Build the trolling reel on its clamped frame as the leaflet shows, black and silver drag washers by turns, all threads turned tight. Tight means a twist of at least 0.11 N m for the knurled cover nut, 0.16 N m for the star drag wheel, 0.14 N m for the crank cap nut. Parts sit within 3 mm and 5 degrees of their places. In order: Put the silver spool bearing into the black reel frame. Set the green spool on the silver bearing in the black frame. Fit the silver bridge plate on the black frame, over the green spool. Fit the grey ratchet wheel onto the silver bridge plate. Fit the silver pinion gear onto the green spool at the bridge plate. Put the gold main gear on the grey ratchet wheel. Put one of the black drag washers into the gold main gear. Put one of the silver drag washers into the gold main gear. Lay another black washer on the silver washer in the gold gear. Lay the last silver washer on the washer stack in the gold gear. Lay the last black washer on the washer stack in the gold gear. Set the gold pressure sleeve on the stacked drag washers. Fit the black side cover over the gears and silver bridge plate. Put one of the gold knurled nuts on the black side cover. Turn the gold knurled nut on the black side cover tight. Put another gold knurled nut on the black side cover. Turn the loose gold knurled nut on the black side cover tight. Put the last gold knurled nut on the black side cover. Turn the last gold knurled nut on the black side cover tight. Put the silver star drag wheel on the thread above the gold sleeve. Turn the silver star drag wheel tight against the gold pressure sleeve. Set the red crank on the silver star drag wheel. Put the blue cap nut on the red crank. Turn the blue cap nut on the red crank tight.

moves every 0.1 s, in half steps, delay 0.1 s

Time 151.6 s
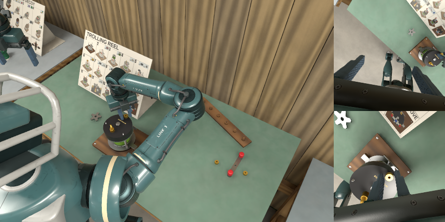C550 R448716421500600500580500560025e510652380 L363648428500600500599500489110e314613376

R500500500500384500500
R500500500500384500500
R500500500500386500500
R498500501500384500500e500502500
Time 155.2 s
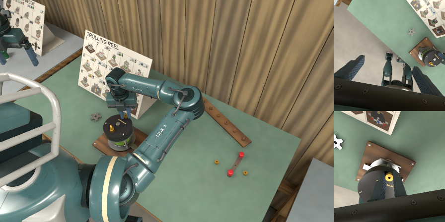C550 R448716421500600500598500480017e509649380 L363648428500600500599500489110e314613376

R500500500502614499500
R500500500502614499500
R500500500500616500500
R500500500500616500500e495482498
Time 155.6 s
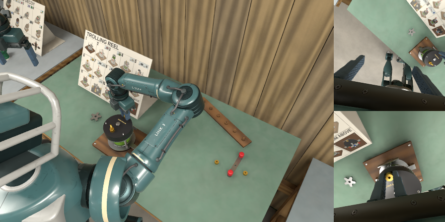C550 R448716421500600501551500414017e508647379 L363648428500600500599500489110e314613376

R500500500500614500500
R500500500500608500500
R500500500500568500500
hold
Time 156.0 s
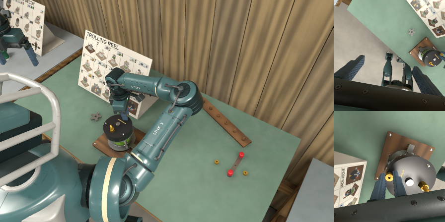C550 R448716421500600500476500403017e507644379 L363648428500600500599500489110e314613376

R500500500500504500500
hold
hold
R500500500500452500510
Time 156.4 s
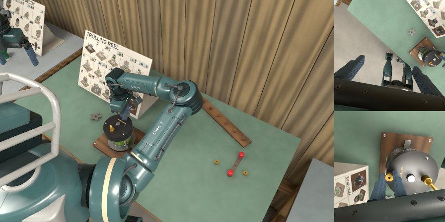C550 R448716421500600500471500404017e507644379 L363648428500600500599500489110e314613376

R500500500500406500508
R500500500500386500500e504510501
R500500500500384500500
R500500500500384500500
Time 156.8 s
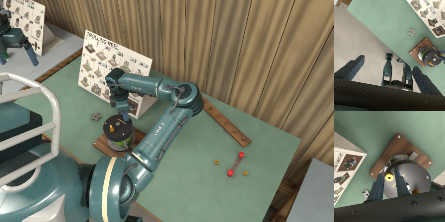C550 R448716421500600501544500410025e508646379 L363648428500600500599500489110e314613376

R500500500500384500500
R500500500500384500500
R500500500499386498500e501508502
R500502500499384498500
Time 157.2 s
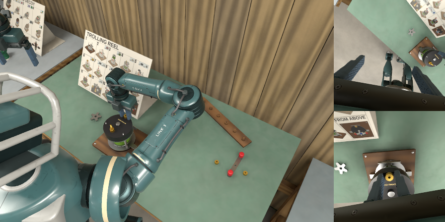C550 R448716421500600501596500473025e509649380 L363648428500600500599500489110e314613376

R500500500500384500500
R500500500498384501500
R500500500498384501500e499506503
R498500501500384500500
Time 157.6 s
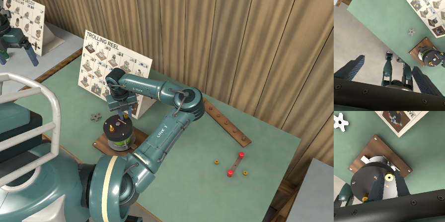C550 R448716421500600500584500555025e510651380 L364648428500600500599500489110e314613376

R500500500500386500500
R500500500500382500500
R500500500500384500500
R500500500500386500500e500502500
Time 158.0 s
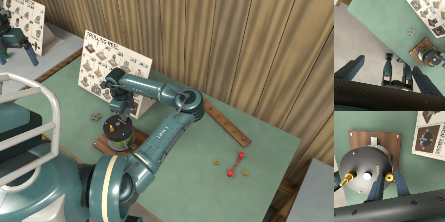C550 R448716421500600501515500599025e510654380 L363648428500600500599500489110e314613376

R500500500499384498500
R500500500499384498500
R500500500500386500500
R500500500498384501500
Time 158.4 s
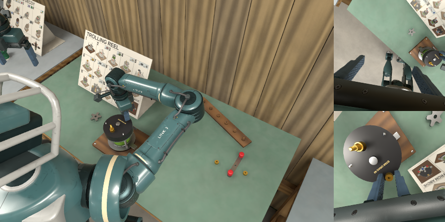C550 R448716421500600501436500577025e510655380 L363648428500600500599500489110e314613376

R500500500500384500500
R500500500500382500500e502504499
R500500500499384498500
R500500500499384498500
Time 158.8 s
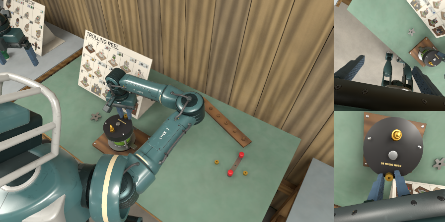C550 R448716421500600501400500503025e510657380 L363648428500600500599500489110e314613376

R500500500500392500500
R500500500500432500500
R500500500500474500500
hold
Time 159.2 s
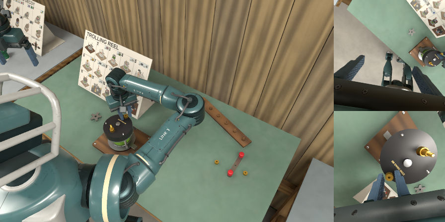C550 R448716421500600501412500453025e511658380 L363648428500600500599500489110e314613376

hold
R500500500500548500488e496492501
R500500500500594500500
R500500500500614500500
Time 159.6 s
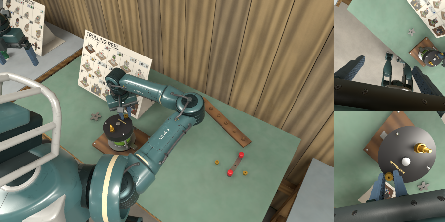C550 R448716421500600501401500484017e511657380 L363648428500600500599500489110e314613376

R499500498501616502493e499490498
R499500498501616502500
R499500498500618500500
R499500498500616500504
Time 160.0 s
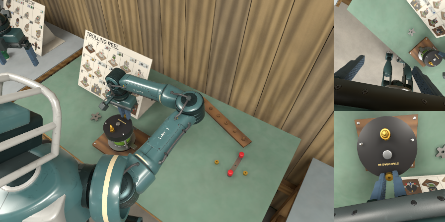C550 R448716421500600501422500563017e510656380 L363648428500600500599500489110e314613376

R499500498501616502500e499488498
R499500498501616502500
R499500498500618500500
R500500500500618500500
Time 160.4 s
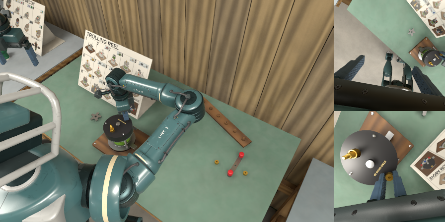C550 R448716421500600501496499600017e510654380 L363648428500600500599500489110e314613376

R500500500500616500500
R500500500501618502500e497488499
R500500500503616501500
R500500500502616499500
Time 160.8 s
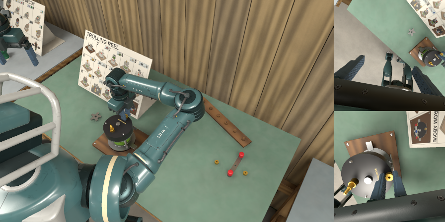C550 R448716421500600501572500569017e510652380 L363648428500600500599500489110e314613376

R500500500500618500500
R500500500500618500500e496486499
R500500500500618500500
R500500500500616500500
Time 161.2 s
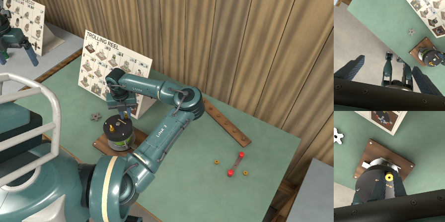C550 R448716421500600500600500491017e509649380 L363648428500600500599500489110e314613376

R500500500500616500500
R500500500502618499500e497482497
R500500500502616499500
R500500500500616500500
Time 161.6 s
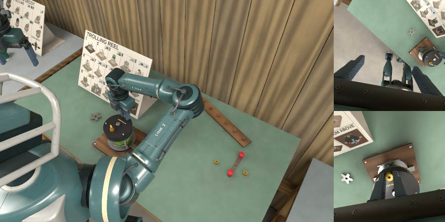C550 R448716421500600501560500420017e508647379 L363648428500600500599500489110e314613376

R500500500501618502500
R500500500501618502500
R502500499500610500500e495482498
R502500499500570500500
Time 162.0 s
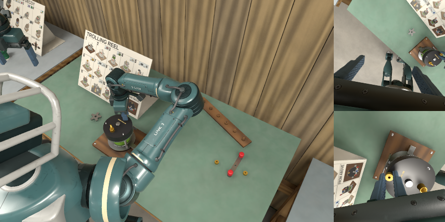C550 R448716421500600500480500402017e508644379 L363648428500600500599500489110e314613376

hold
hold
hold
R500500500499454498510
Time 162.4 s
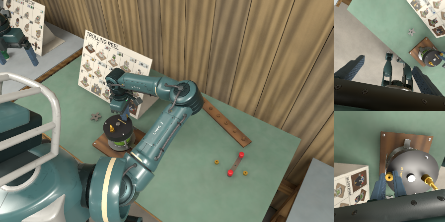C550 R448716421500600501469500405017e507644379 L363648428500600500599500489110e314613376

R500500500499406498508
R500500500500384500500
R500500500500386500500
R500500500500384500500
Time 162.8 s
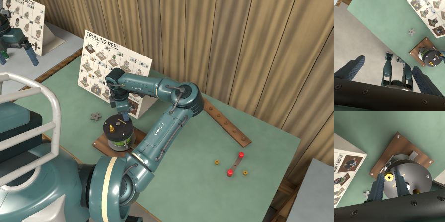C550 R448716421500600501542501409025e508647379 L364648428500600500599500489110e314613376

R500502500500384500500e503510501
R500500500500384500500
R500500500499386498500
R500500500499386498500
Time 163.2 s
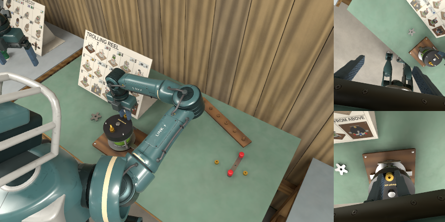C550 R448716421500600501596500471025e509649380 L363648428500600500599500489110e314613376

R500500500500386500500
R502500499500384500500e504506499
R500500500500384500500
R498500501500386500500
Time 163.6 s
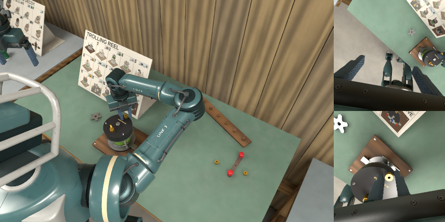C550 R448716421500600501585500552025e510651380 L363648428500600500599500489110e314613376

R500500500499386498500
R500500500499384498500
R500500500497384499500e502504499
R500500500498384501500
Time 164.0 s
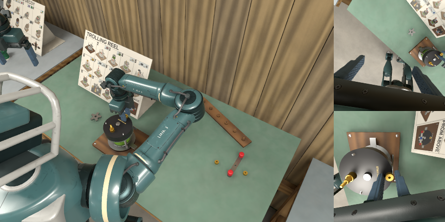C550 R448716421500600501518499598025e510654380 L363648428500600500599500489110e314613376

R500500500500386500500
R500500500500386500500
R500500500499384498500
R500500500499384498500e502500499
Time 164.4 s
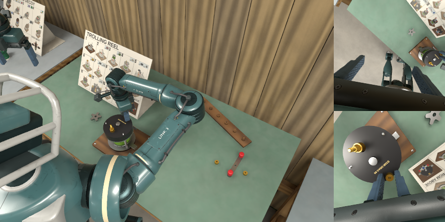C550 R448716421500600501439500579025e510656380 L363648428500600500599500489110e314613376

R500500500500384500500
R500500500498384501500
R500500500497386499500
R500502500499384498500
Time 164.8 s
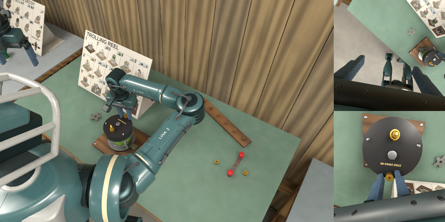C550 R448716421500600500400500507025e511657380 L363648428500600500599500489110e314613376

R500500500500392500500
R500500500500432500500e498498501
R500500500500474500500
hold
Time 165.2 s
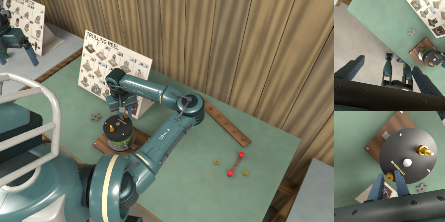C550 R448716421500600501410500457025e511657380 L363648428500600500599500489110e314613376

R500500500
R500500500500508500485
R500500500500548500500
R500500500500588500500
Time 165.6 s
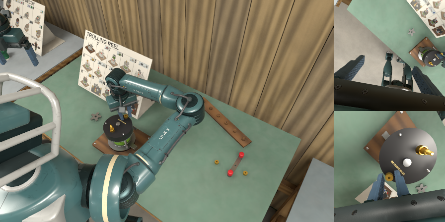C550 R448716421500600501405500469017e511657380 L363648428500600500599500489110e314613376

R500500500500610500500
R500500500500614500500e501488497
R500500500503616501500
R500500500503614501500
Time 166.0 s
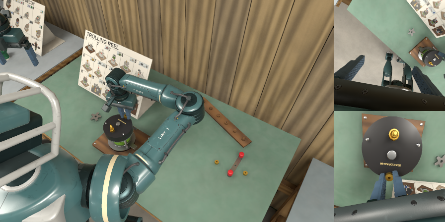C550 R448716421500600501413500549017e510656380 L363648428500600500599500489110e314613376

R500500500501614502500
R500500500500614500500
R500500500500616500500e499488498
R500500500501616502500
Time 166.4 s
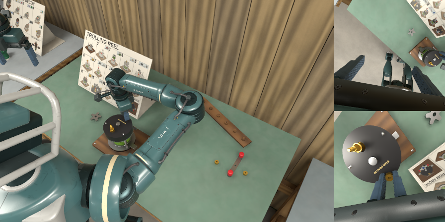C550 R448716421500600501477500597017e510655380 L363648428500600500599500489110e314613376

R500500500501616502500
R500500500500614500500
R500500500500614500500e497486499
R500500500502616499500
